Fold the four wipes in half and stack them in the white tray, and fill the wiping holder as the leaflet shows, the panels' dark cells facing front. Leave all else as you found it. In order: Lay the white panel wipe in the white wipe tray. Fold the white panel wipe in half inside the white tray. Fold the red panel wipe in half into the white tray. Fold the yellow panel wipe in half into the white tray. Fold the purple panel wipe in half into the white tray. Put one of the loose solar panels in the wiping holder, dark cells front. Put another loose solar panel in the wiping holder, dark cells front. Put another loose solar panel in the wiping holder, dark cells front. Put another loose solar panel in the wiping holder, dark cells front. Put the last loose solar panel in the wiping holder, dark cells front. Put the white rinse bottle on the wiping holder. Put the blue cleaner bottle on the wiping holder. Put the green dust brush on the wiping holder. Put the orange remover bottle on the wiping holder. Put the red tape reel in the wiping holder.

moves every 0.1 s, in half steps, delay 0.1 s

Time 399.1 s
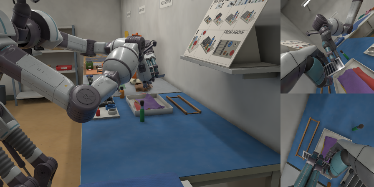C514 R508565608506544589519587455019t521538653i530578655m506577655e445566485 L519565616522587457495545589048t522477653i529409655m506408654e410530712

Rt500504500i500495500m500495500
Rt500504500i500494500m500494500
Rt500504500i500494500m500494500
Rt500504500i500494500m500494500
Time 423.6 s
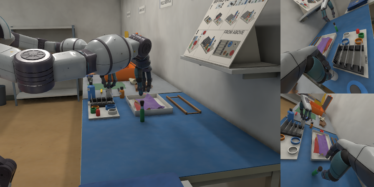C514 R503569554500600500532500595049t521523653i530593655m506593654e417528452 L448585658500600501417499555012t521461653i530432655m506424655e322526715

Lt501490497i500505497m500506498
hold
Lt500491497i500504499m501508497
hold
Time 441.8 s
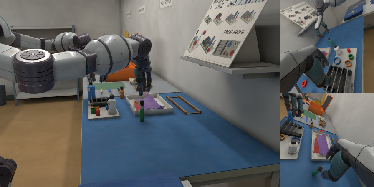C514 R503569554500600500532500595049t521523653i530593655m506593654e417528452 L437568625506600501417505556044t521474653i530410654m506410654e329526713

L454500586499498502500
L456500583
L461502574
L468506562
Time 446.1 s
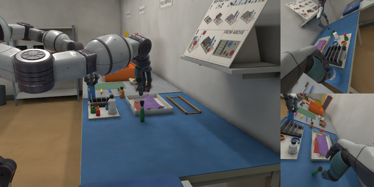C514 R503569554500600500532500595049t521523653i530593655m506593654e417528452 L420580656506600500417505555011t522457653i530428653m506424655e297499719

hold
Lt501487496i500506498m500508497
Lt501486496
Li499506498
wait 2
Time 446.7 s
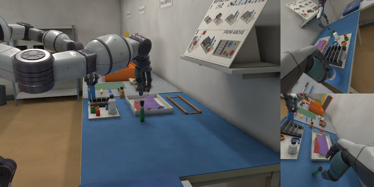C514 R503569554500600500532500595049t521523653i530593655m506593654e417528452 L420580656506600500417505556010t522456653i530429653m505424655e297499719

L500496500
L500490500
L500482500
L500478500t500487496m501508497
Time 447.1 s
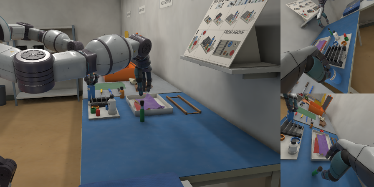C514 R503569554500600500532500595049t521523653i530593655m506593654e417528452 L420579656506600500417505555010t522456653i530428653m505424655e296499719

L500476500
L500474500t500486495m501509497
L500478500t501483494i500508497m501510496
L500484500t501481493i500509496
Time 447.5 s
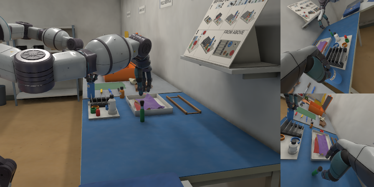C514 R503569554500600500532500595049t521523653i530593655m506593654e417528452 L420574656506600500417505555009t522456653i530428653m505424655e296498719

Lt501480493i500510496m501511495
Li499509497
Lt501481493
hold
L500498500
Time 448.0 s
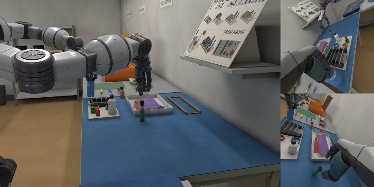C514 R503569554500600500532500595049t521523653i530593655m506593654e417528452 L420573656506600500417505555009t522456652i530429653m505424655e295497719

L500490500
L501480498501500498500
L503466497
L503458497500500497500
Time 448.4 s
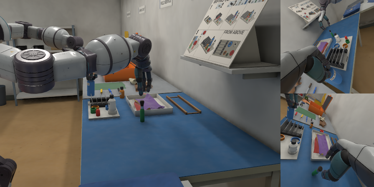C514 R503569554500600500532500595049t521523653i530593655m506593654e417528452 L420570656506600501417505555009t522456652i530429653m505424655e295496719

L503456497501500496500
L503458497501500496500
L508462491
L511468483500500497500
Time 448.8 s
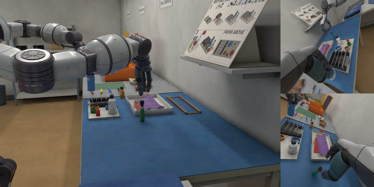C514 R503569554500600500532500595049t521523653i530593655m506593654e417528452 L421561656509600501417507555009t522456652i530429653m505424655e294495719

L517478473
L522486464
L528490453
L531494446t500482493i500508497
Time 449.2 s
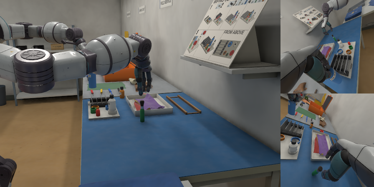C514 R503569554500600500532500595049t521523653i530593655m506593654e417528452 L425557649510600501417508555009t522456652i530429653m505424655e301502719

L536496439e573560492
L541498433
L544498430m501512494
L544500430
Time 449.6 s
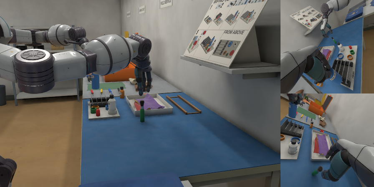C514 R503569554500600500532500595049t521523653i530593655m506593654e417528452 L433556636510600501417508555008t522455652i530429653m505424655e317516717

L544498433
L543500432
L544500430
L544498430501502498500
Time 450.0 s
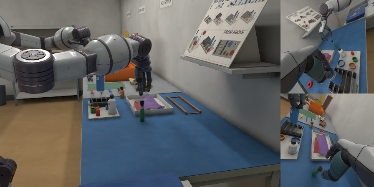C514 R503569554500600500532500595049t521523653i530593655m506593654e417528452 L441557623509600501417507555008t522456652i530430653m505425655e331525713

L544500430
L541500433e577528459
L538504441e564522462
L532510451e550520466
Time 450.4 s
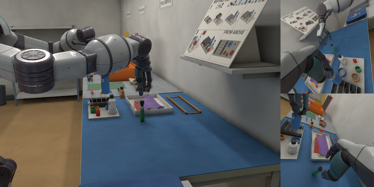C514 R503569554500600500532500595049t521523653i530593655m506593654e417528452 L450557608509600501417507556008t522456652i530430653m505425655e349534704

L525518463
L517524473
L514524480
L510524488
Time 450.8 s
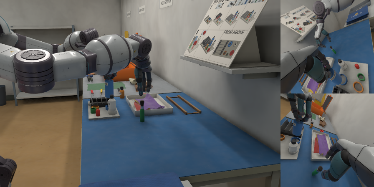C514 R503569554500600500532500595049t521523653i530593655m506593654e417528452 L456561599509600501417507556008t522456652i530430653m505425655e358539697

L505524494
L500524497
L498524499
L499524502
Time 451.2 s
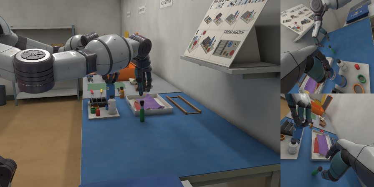C514 R503569554500600500532500595049t521523653i530593655m506593654e417528452 L458567598510600501417508556008t522456652i530430653m505425655e357542696

L500520500
L500514500
Lm501513494
hold
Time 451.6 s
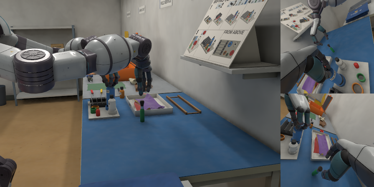C514 R503569554500600500532500595049t521523653i530593655m506593654e417528452 L458570598510600501417508556008t522456652i530430653m505425655e356543696

hold
hold
L497500500498500499500
hold
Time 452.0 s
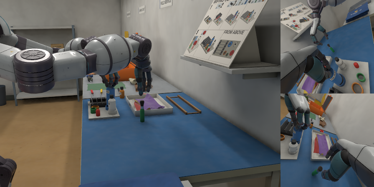C514 R503569554500600500532500595049t521523653i530593655m506593654e417528452 L458571598510600501417508556008t522456652i530430653m505425655e356543696

L494500501497500497500
L494500501497500497500
L494500501497500497500
L497502500
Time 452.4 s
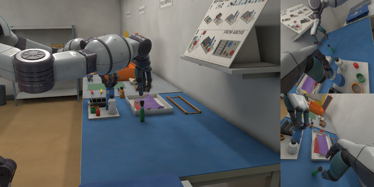C514 R503569554500600500532500595049t521523653i530593655m506593654e417528452 L457571598511599499418510556008t522456652i530430653m505425655e354543697

L497502500498500499500
L497504500
L499504502
L500504500
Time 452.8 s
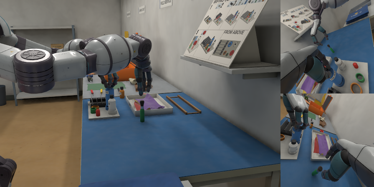C514 R503569554500600500532500595049t521523653i530593655m506593654e417528452 L456572598512599498418511556008t522455652i530430653m505425655e353544698

Li499507498m502514493
hold
hold
L500500500
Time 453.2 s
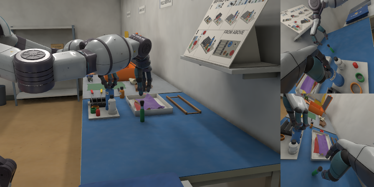C514 R503569554500600500532500595049t521523653i530593655m506593654e417528452 L456572598512599498418511556008t522456652i530430653m506425655e353544698

L500504500
hold
L500504500
L500504500
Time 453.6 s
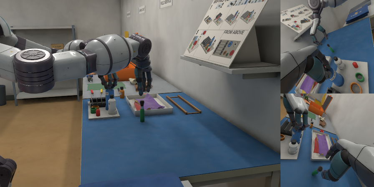C514 R503569554500600500532500595049t521523653i530593655m506593654e417528452 L456573598512599498418511556008t522456652i530430653m506425655e353544698

L500504500
L500504500
L500504500
hold
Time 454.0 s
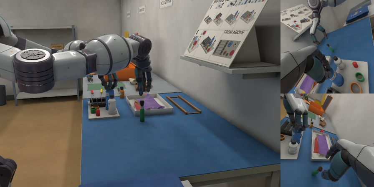C514 R503569554500600500532500595049t521523653i530593655m506593654e417528452 L456574598512599498418511556008t522456652i530430653m506425655e353545698

hold
hold
L498504499
L498508499
L500510500
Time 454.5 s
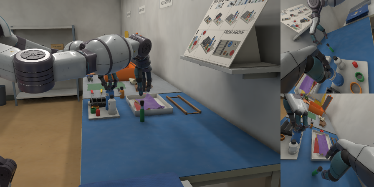C514 R503569554500600500532500595049t521523653i530593655m506593654e417528452 L456575598512599498418511556008t522456652i530430653m506425655e352545698

L500510500
L500510500
L500508500
L499506502
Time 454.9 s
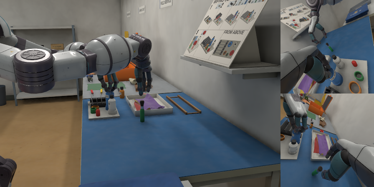C514 R503569554500600500532500595049t521523653i530593655m506593654e417528452 L456577598512599498418511556008t522456652i530430653m506425655e352546698

L499510502
L500512500
L500514500
L499518502
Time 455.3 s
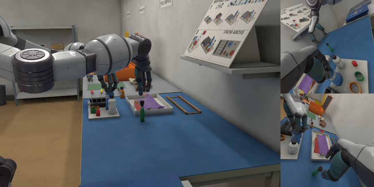C514 R503569554500600500532500595049t521523653i530593655m506593654e417528452 L456577598513599498418512556008t522456652i530430653m506425654e352546698

L499520502
hold
hold
L502514501
L502510501
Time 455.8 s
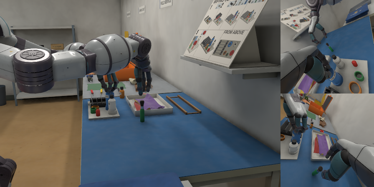C514 R503569554500600500532500595049t521523653i530593655m506593654e417528452 L456577598513599498418512556008t522456652i530430653m506425654e351546698

L500506500
L499502502
L499496502
L500494500
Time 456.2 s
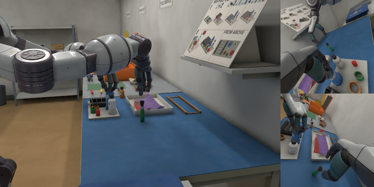C514 R503569554500600500532500595049t521523653i530593655m506593654e417528452 L456577598512599498418511556008t522456652i530430653m506425654e352546698

L500494500
L500494500
L500496500e502492504
hold
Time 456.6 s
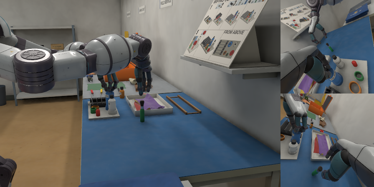C514 R503569554500600500532500595049t521523653i530593655m506593654e417528452 L456576598512599498418511556008t522456652i530430653m506425654e352545698

hold
L500502500
L500506500
hold
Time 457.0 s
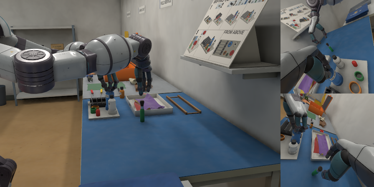C514 R503569554500600500532500595049t521523653i530593655m506593654e417528452 L456577598512599498418511556008t522456652i530430653m506425654e352545698

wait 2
L500502500t500491498i500503499m501508497
Lt499500500i500501500m500501500
Lt500501500i500499500m500499500
hold
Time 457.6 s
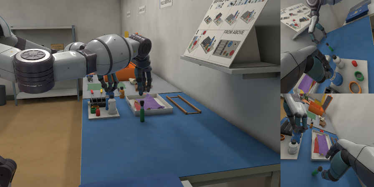C514 R503569554500600500532500595049t521523653i530593655m506593654e417528452 L456577598512599498418511556011t521457653i530429654m506424655e352545698

Lt500500499i500499500m500499500
Lt500501500i500498500m500499500
Lt500505500i500494500m500496499
Lt500511501i500487501m500491499
Lt500513501i500485501m500489500
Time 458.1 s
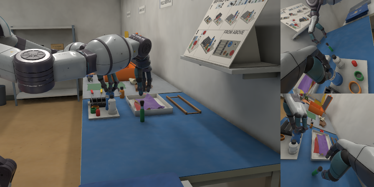C514 R503569554500600500532500595049t521523653i530593655m506593654e417528452 L456578598512599498418511556016t521460652i530426653m506421655e352546698

Lt500511501i500488501
hold
hold
hold
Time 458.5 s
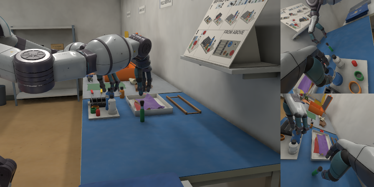C514 R503569554500600500532500595049t521523653i530593655m506593654e417528452 L456578598512599498418511556044t521474653i530410655m506410655e352546698

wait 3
L500492500
L500484500
L500474500
L500470500
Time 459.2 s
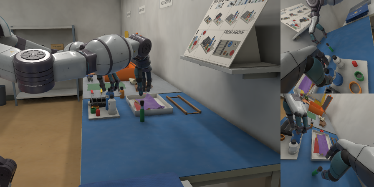C514 R503569554500600500532500595049t521523653i530593655m506593654e417528452 L456575598512599498418511556044t521474653i530410655m506410655e353545698

L500466500
L500468500
L500472500
L500480500
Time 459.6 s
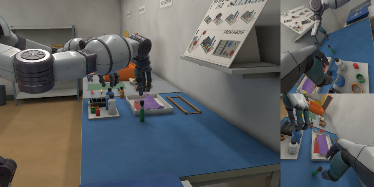C514 R503569554500600500532500595049t521523653i530593655m506593654e417528452 L456568598512599498418512556044t521474653i530410655m506410655e354542698

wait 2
L500500500
hold
L500498503
R498502499 L503498513
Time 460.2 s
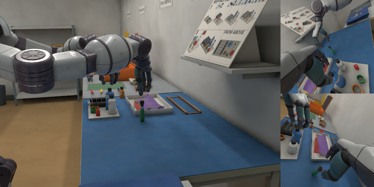C514 R503569554500600500532500595049t521523653i530593655m506593654e417528452 L456567598512599498418511556044t521474653i530410655m506410655e354542698

R496504499 L504498524
R494508498 L504500539500498503500
R493510497 L507498552
R491512495 L507498558500498503500
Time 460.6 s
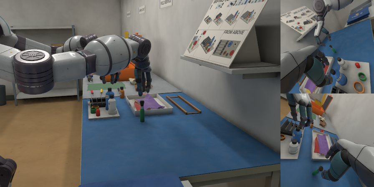C514 R502570554500600500532500595049t521523653i530593655m506593654e416529451 L457566603512599498417511555044t521474653i530410655m506410655e352540700

R491512495 L509498559500500503500
R493512497 L510500564501500506500e476476520
R495514496 L513504573501498506500e478474518
R497518497 L517508583
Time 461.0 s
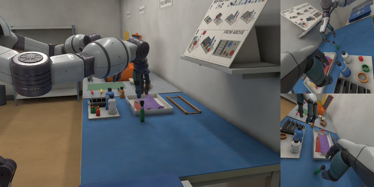C514 R501573553500600500532500595049t521523653i530593655m506593654e415530450 L458566616509600498417508555044t521474653i530410655m506410655e347536704

R500520500 L520512593500498503500
R499520502 L522512597501498506500
R502518501 L522514597501498506500
R500518500 L520514596502498504500
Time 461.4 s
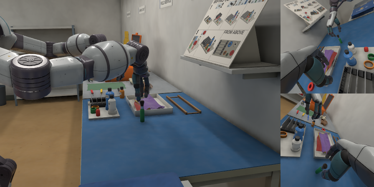C514 R500577553500600500532500595049t521523653i530593655m506593654e414533450 L463568637505600499416505554044t521474653i530410655m506410655e340532708

R500518500 L520514596502498504500
R500518500 L520512596502500504500e496488505
R500520500 L520514593502498504500e500490503
R500522500 L518520576502498504500e499496502
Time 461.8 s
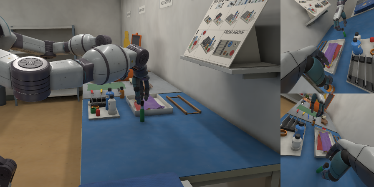C514 R500581553500600500532500595049t521523653i530593655m506593654e414535450 L467571658502600499415502553044t521474653i530410655m506410655e338530709

R500522500 L513528554
R500520500 L507536529
R500520500 L502540510
R500518500 L498538499
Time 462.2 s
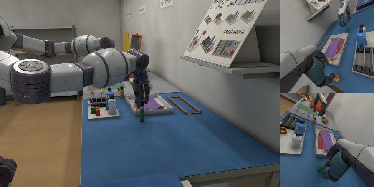C514 R500585553500600500532500595049t521523653i530593655m506593654e414537450 L469578668500600499415501553044t521474653i530410655m506410655e338532709

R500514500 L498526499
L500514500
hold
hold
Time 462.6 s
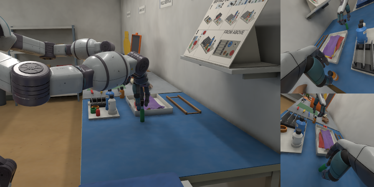C514 R500588553500600500532500595049t521523653i530593655m506593654e413538450 L469583668501600500415501553044t521474653i530410655m506410655e338533709

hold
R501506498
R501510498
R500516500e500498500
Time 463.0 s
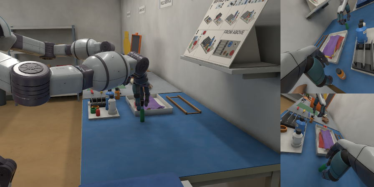C514 R500589553500600500532500595049t521523653i530593655m506593654e413538451 L469583668501600500415501553044t521474653i530410655m506410655e338533709

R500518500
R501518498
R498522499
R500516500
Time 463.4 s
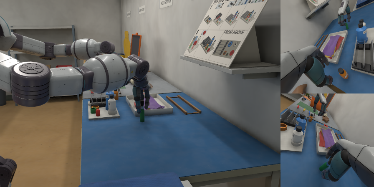C514 R500592553500600500532500595049t521523653i530593655m506593654e413539451 L469583668501600500415500553044t521474653i530410655m506410655e338533709

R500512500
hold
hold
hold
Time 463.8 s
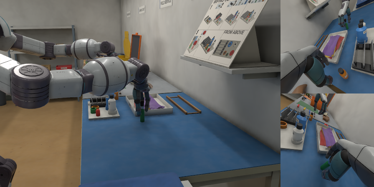C514 R500594552500600500532500595049t521523653i530593655m506593654e413540451 L469583668501600500415500553044t521474653i530410655m506410655e338533709

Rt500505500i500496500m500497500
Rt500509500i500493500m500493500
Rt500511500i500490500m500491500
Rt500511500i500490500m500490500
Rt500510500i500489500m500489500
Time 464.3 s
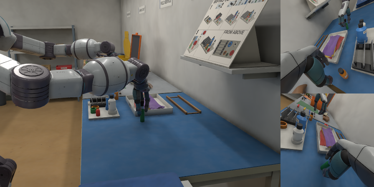C514 R500594553500600500532500595034t521531653i530586655m506587654e413540451 L469583668501600500415500553044t521474653i530410655m506410655e338533709

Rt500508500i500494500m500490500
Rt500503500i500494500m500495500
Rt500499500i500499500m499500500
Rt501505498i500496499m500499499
